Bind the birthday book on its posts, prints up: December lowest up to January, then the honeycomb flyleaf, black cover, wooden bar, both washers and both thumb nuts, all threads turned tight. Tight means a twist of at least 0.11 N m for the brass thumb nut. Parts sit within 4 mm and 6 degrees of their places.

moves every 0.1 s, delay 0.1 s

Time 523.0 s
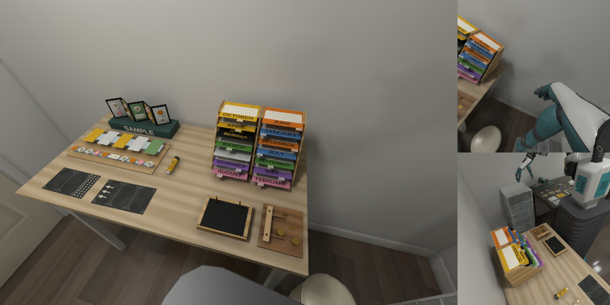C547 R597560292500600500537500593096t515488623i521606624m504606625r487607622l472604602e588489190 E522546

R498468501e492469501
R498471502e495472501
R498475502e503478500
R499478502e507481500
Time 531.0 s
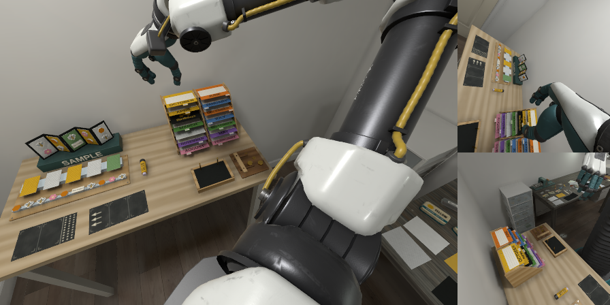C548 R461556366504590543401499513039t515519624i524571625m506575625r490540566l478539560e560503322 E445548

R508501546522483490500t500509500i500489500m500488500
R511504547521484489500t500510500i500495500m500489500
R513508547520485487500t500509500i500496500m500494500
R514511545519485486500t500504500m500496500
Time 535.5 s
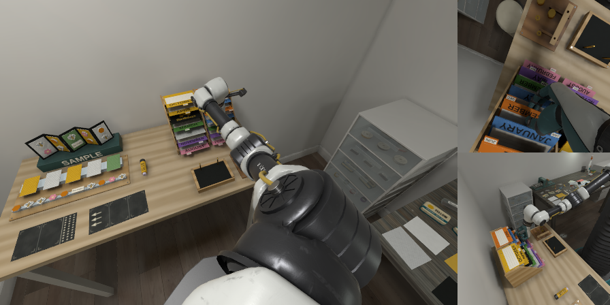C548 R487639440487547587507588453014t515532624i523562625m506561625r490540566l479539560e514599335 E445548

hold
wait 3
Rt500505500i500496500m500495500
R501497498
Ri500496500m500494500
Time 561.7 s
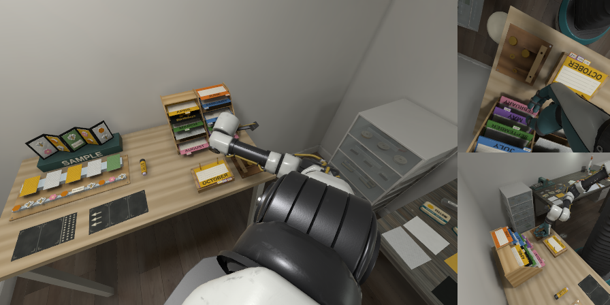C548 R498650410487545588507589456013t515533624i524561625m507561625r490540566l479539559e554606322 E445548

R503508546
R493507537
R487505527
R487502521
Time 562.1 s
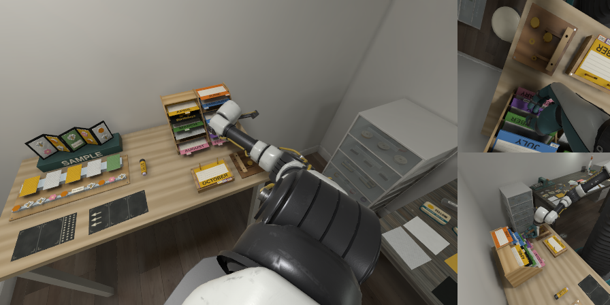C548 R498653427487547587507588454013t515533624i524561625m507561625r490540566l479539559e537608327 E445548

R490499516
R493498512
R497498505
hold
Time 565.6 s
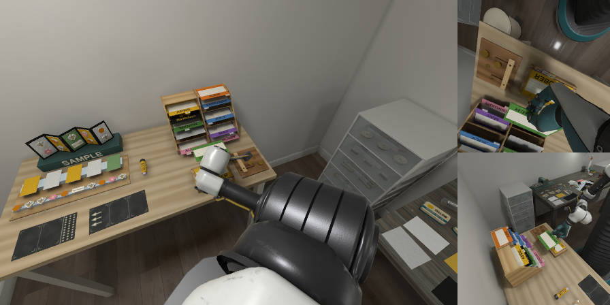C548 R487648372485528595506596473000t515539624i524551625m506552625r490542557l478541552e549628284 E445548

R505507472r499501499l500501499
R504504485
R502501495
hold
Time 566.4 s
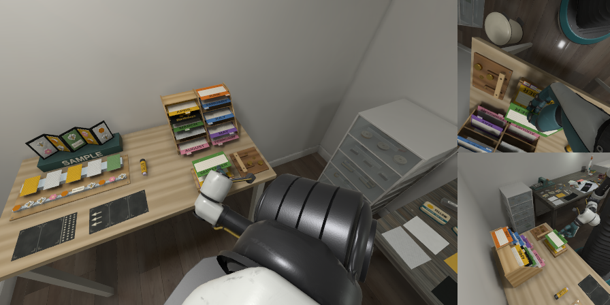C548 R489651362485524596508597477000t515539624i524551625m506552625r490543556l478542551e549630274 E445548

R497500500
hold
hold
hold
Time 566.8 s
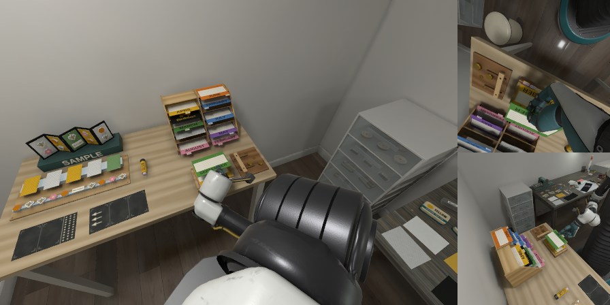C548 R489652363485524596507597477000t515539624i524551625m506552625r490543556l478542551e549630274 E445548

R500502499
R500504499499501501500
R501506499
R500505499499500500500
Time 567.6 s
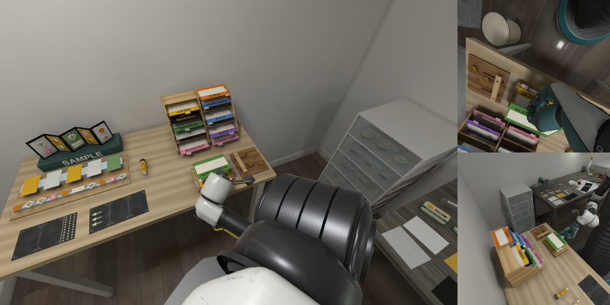C548 R489656363485525596507597475000t515539624i524551625m506552625r490543556l478542551e549630273 E445548

R499507500495500499500
R498508501491500497500
R498508502486500494500
R498508502484500493500
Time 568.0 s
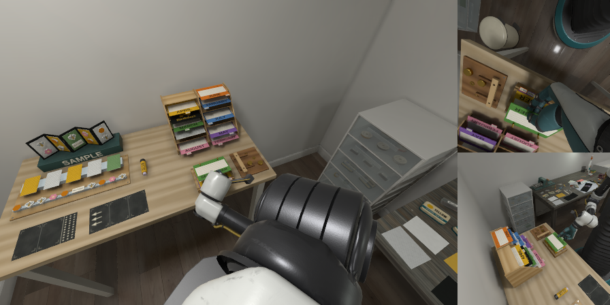C548 R489660363487536592510593465000t515539624i524551625m506552625r490543556l478542551e548630278 E445548

R498504502488500495500
R498501500
hold
hold
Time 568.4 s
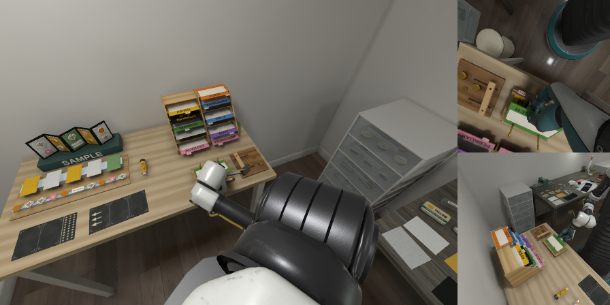C548 R489662363488546588514588455000t515539624i524552625m506552625r490543556l478542551e546630282 E445548

hold
Rt500507498i499497499m500498499
R500498497t500501500i500499500m500499500
R502498492t500498500i500502500m500502500
R505497487t500496500i500504500m500504500
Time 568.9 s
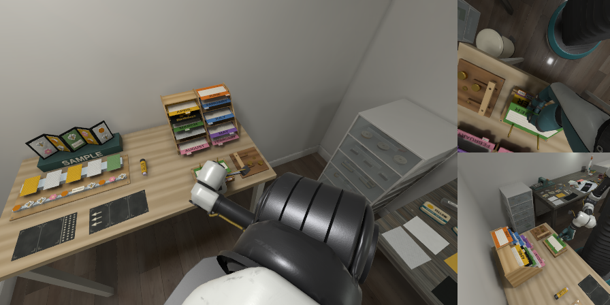C548 R489662362488546588514588455000t515538624i524553626m506553625r490543556l478542551e546630281 E445548

R507494480t500494500i501509500m500507500r500499502l500499501
R508489478i500508500m500506500r500498506l501497503
R504476488t500498500i500505500r500499505l500498504
R497466504r500499503l501498506
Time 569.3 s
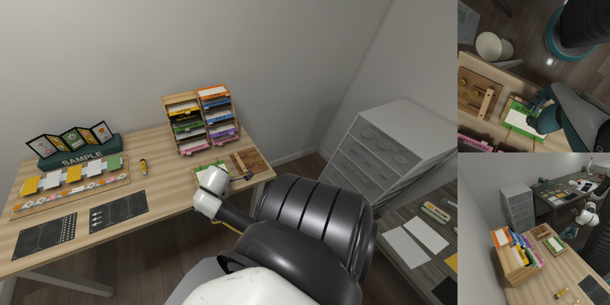C548 R492659356488546588514588455012t515532624i524560626m506559625r490541559l478540553e550630277 E445548

R486469522501499502500r500500502
R477481535501498503500r500500502l501500504
R468491543501497504500r500500502
R463494546501496505500r500500502
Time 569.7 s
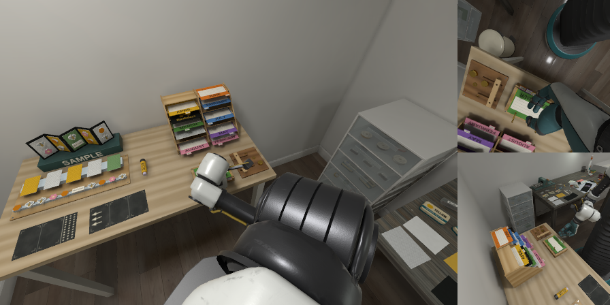C548 R487649365485545588513589457013t515533624i524561626m506560625r490541563l479539558e545628292 E445548

R461497546499497504500r500500502l500500501
R462499547496498502500r500500502
R462502548492499500500
R465506546490500498500r500500501
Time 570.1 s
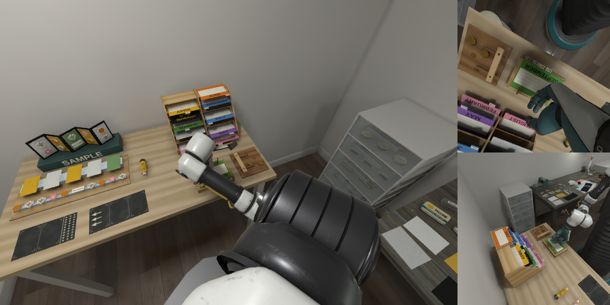C548 R472649384480547586510588454013t515533624i524561626m506560625r490541565l478539559e527626305 E445548

R473514539491500498500
R482523529493500498500
R490532518495500499500
R495535511
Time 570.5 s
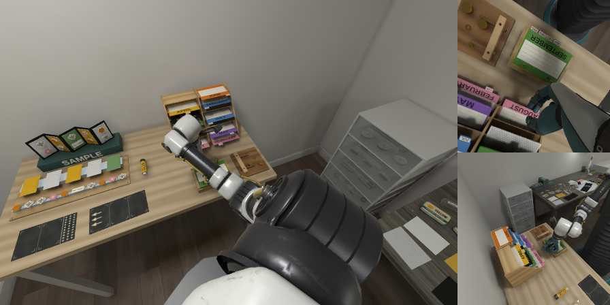C548 R462656398482557580512582444013t515533624i524561626m506560625r490541565l478539559e511621313 E445548

R498531505501499500500
R499523502503499500500
R498512503504500501500
R497504506505500501500
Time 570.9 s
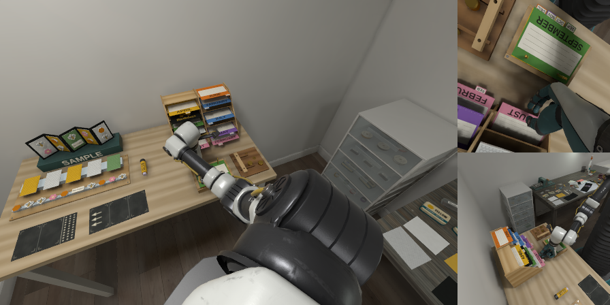C548 R461668401482557580513582445013t515533624i524561626m506560625r490541566l478539559e508621312 E445548

R495500510505500501500
R495499511504500501500
R496498508
hold
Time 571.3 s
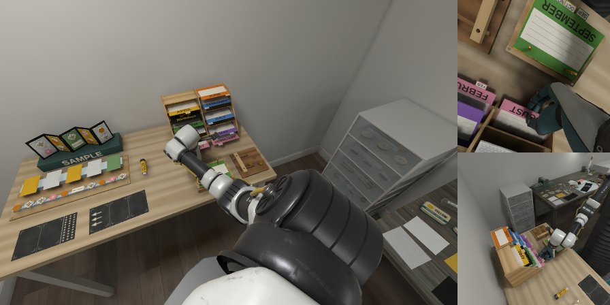C548 R459669405481552584511586450013t515533624i524561626m506560625r490541566l478539559e506620313 E445548

hold
hold
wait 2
R502497498
hold
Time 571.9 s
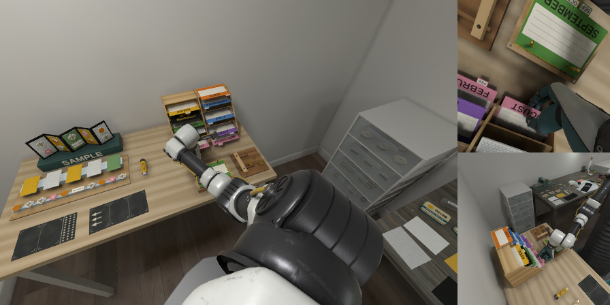C548 R459668406481552584511586450013t515533624i524561626m506560625r490541566l478539559e506620313 E445548

hold
hold
Rt500504500i500495500m500496500
R500498499i500494500
R500497499t500504500i500494500m500496500
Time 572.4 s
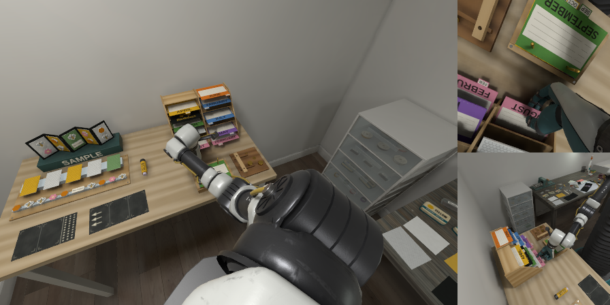C548 R459668406481552584511586450009t515535624i524559626m506558625r490541566l478539559e506620313 E445548

R500496499t500504500i500494499m500496500
R500495498t500504500i500495499m500496500
R501493497499500499500t500502500i500497500m500496500
R502487493494500498500t500503499i499499500m500500499
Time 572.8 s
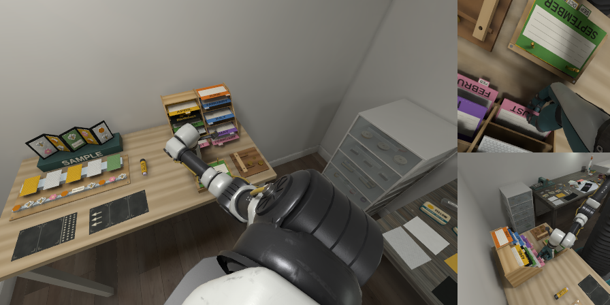C548 R459667406481552584511586450001t515538625i524553625m506554625r490541566l478539559e506620313 E445548

R505481488490500498500t501508497i498496498m500498498r500500499l501500499
R508477481487500497500t502514495i498494497m500496497r500500497l501500497
R512477473487500497500t502514495i498494497m500494497
R515476463r500500497
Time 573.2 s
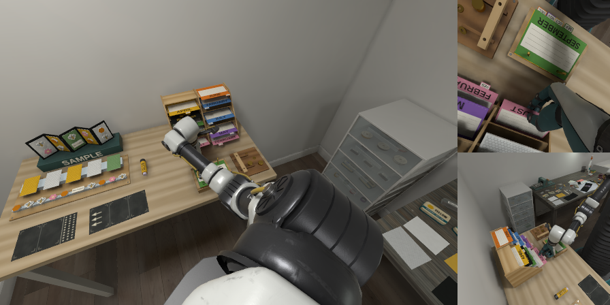C548 R462661400483563576514578438000t515540624i523552625m506554625r490541564l479539558e509619315 E445548

R518477457499500500500i499494498r500500497l501501498
R520478456508500502500l501501498
R520479460515500503500r500500497l500501498
R521481468519500504500
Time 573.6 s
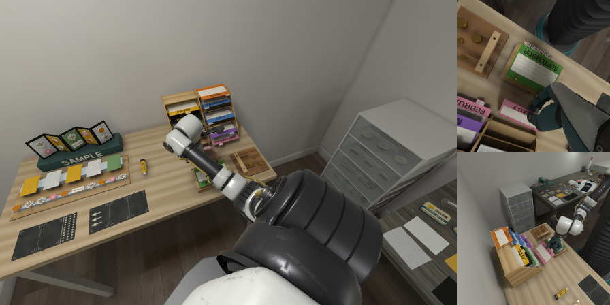C548 R469653385482561577514579440000t515540624i524552625m507553624r490541560l479540555e524626306 E445548

R521484475520500505500r500501497l500500498
R522489479519500505500
R523495477518500504500m499495498r500501498l500501498
R523505470516500501500
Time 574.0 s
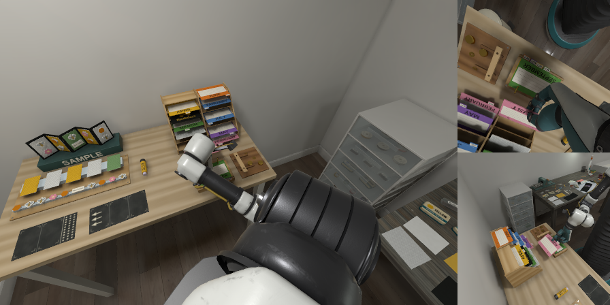C548 R477647376479538590508592463000t515540624i524552625m507553624r490541558l479540553e541629293 E445548

R522514463513500500500
R517514465508500499500r500501499l500501499
R512509473
R505503487
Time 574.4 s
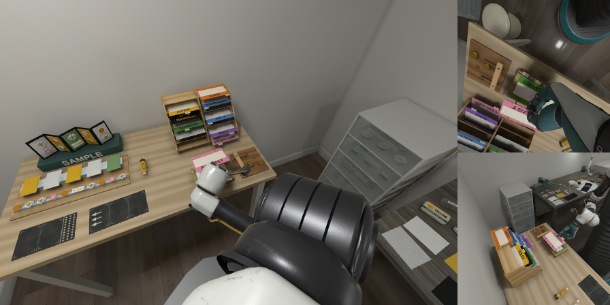C548 R485651363479524595508597477000t515540624i524552625m506553624r490542556l478542551e548630274 E445548

R501501496
hold
hold
R498499499501500500500
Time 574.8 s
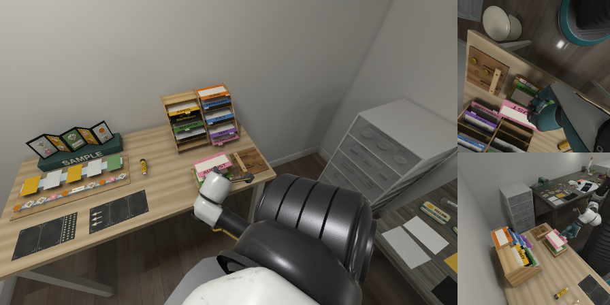C548 R486652361479524595508597477000t515540624i524552625m506553624r490542556l478542551e549630272 E445548

hold
R499499499
hold
R499501500500500501500
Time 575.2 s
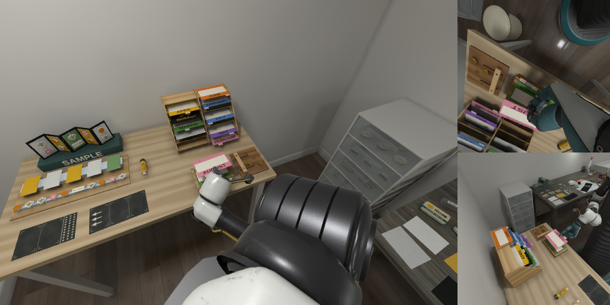C548 R486651361479523595508597478000t515540624i524552625m506553624r490542556l478542551e549630272 E445548

R497503500500501502500
R497506500500501502500
R497506500501501502500
R498507500
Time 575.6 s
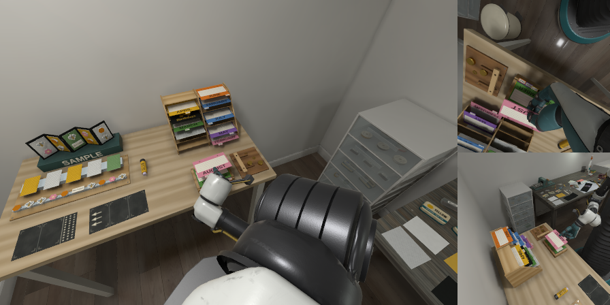C548 R486653361479523595506597478000t515540624i524552625m506553624r490542556l478542551e548630271 E445548

R498506500500500501500
R499505499
R499505499
R499506500498500499500
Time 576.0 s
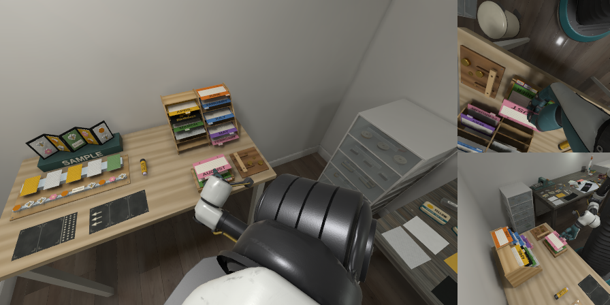C548 R485656361479522595504597478000t515540624i524552625m506553624r490542556l478542551e549630270 E445548

R499507500494500498500
R498507501489500496500
R497507502484500494500
R498505503485500494500
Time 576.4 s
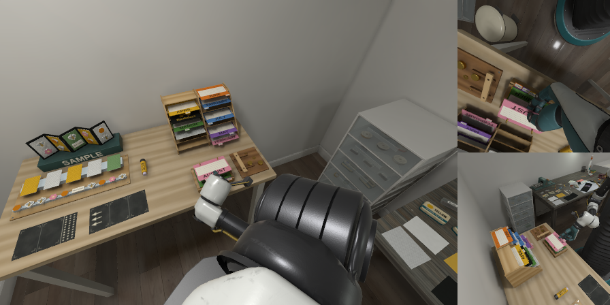C548 R485660362480532592508595468000t515540624i524552625m506553624r490542556l478542551e547631276 E445548

R498502501
R499500500497500499500t500512496m500496499r499501500
R499499498499500500500
R499498499
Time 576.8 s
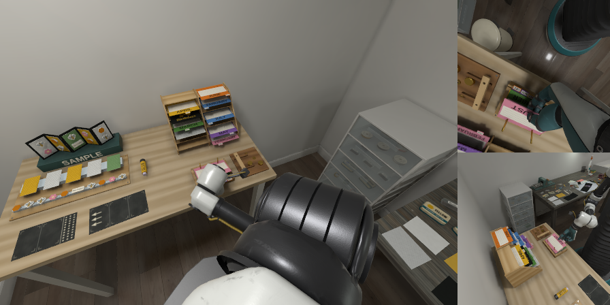C548 R485661362482543588511590458000t515540624i524552625m506553625r490543556l478542551e546630280 E445548

hold
Rt501510496i499495498
R499499499t500503499i500498499m500499499
R500499498t500499500i500501500m500501500
R501498494t500497500i500504500m500504500
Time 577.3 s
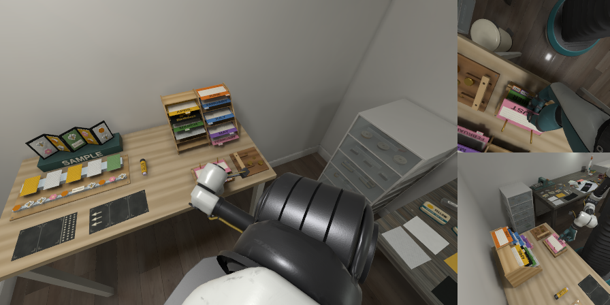C548 R485661362482543588511590458000t515539624i524552625m506554625r489543556l478542551e546630280 E445548

R503497489t500495500i500505500m500505500
R505491484t500494500i500507500m500506500r500498503l501498503
R506483484t500497500r500499503l500499503
R501472496r501498507l500499504
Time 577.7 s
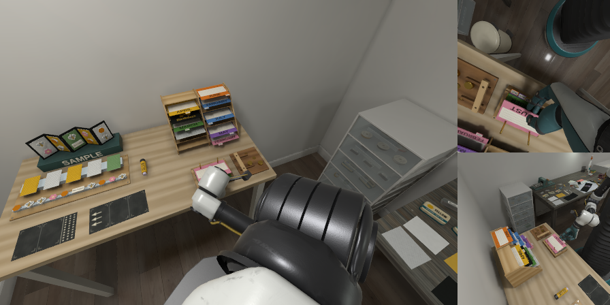C548 R487658357482543588511590458011t514533624i524559625m506560625r490542558l478541553e548630276 E445548

R495467513r500500504
R493473532500502500500r500500504l501498504
R496485545500504501500r500500502
R500493553499505501500r500500502l501499503
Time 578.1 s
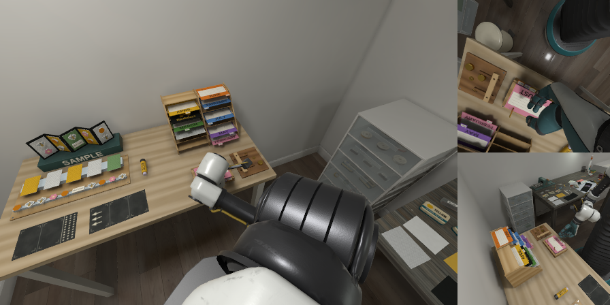C548 R486649367483543589510590458012t515533624i524560625m506561625r490541564l478539558e549626292 E445548

R503496556499504502500r500500502
R506497556500503501500
R508499555r500499501
R508500554500500500500
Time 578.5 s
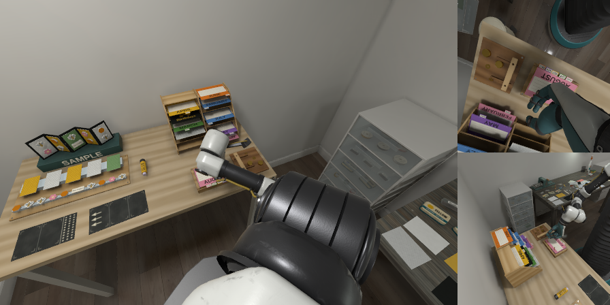C548 R489648389487544589507590457012t515533624i524560625m506561625r490541566l479539559e551616311 E445548

R509500555
R510496555
R511492555499500500500
R508488552498500500500
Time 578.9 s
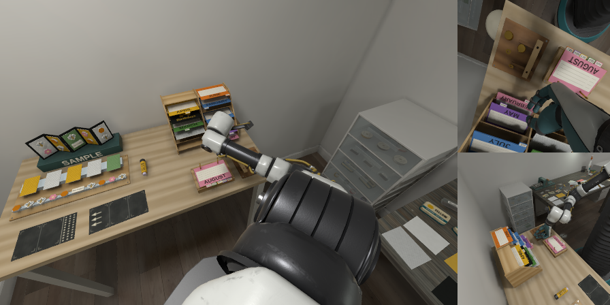C548 R493648411487544589507590456012t515533624i524560625m506561625r490540566l479539559e547610322 E445548

R505487548497500499500
R497492541
R491499533
R488502524
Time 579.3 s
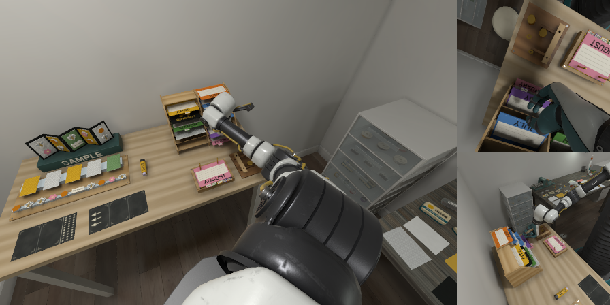C548 R493646428487547587507588453012t515533624i524560625m506561625r490540566l479539559e532607329 E445548

R489500519
R492499514
R494499510
R497498505
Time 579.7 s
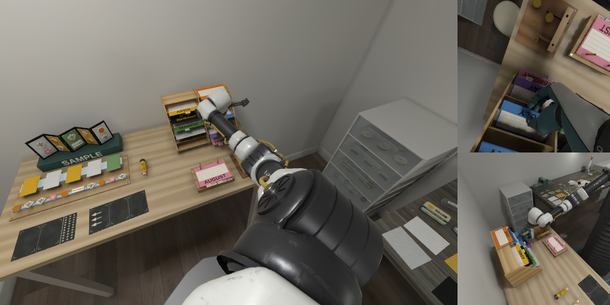C548 R489646436487547587507588454012t515533624i524560625m506561625r490540566l479539559e521605332 E445548

hold
hold
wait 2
Rt500504500i499496500m500495500
R500497498
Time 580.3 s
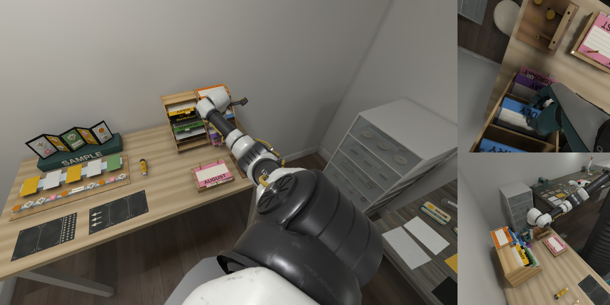C548 R489646436487547587507588454011t515534624i524560625m506560625r490540566l479539559e520604332 E445548

R501496498500500501500t500504500i500495500m500495500
R501495498t500504500i500495500m500495500
R502494497t500504500i500495500m500495500
R502495494501499500500t500504500i500495500m500498500
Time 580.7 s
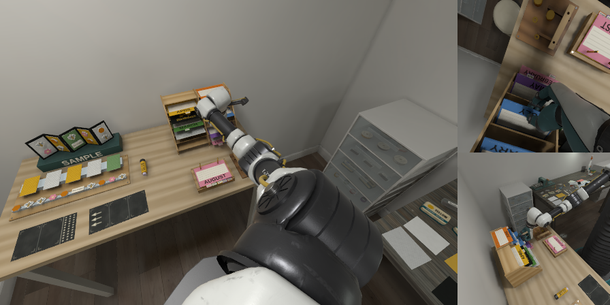C548 R489645436487547587507588454001t515538625i524554626m507554626r490540566l479539559e521604332 E445548

R505493488502500500500t501504498i499499499m500498498
R508492480504500501500t501510496i499497498m499496497r500500497l500500498
R514492468505500501500t502514494i498495497m499494496l501500497
R517494459505500501500m499494497r500500497
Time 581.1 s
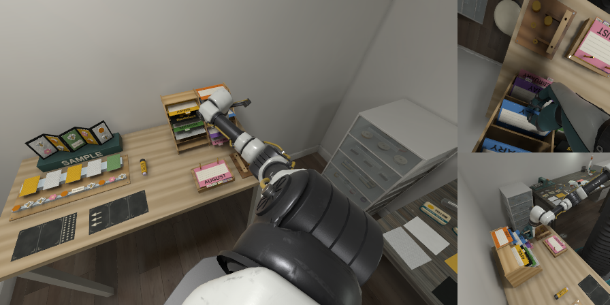C548 R493643429486543589506590458000t515540624i523553625m506553625r490540564l479539557e534607328 E445548

R516496453505500501500r500500497l501501497
R509499451504501501500r500500497
R490504453504504501500i499494498r500500497l500500498
R471506456505506501500r500501497l500500498
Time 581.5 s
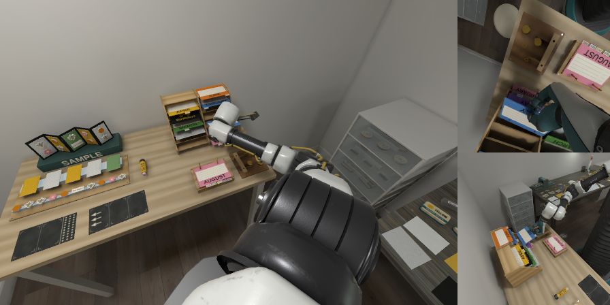C548 R495643411488537592504593463000t515540623i523553625m506553624r490540560l479540554e553606322 E445548

R466505454504504500500
R473503450502499500500
R485502446501496500500t501512496r500501498l500501498
R492503444502495500500
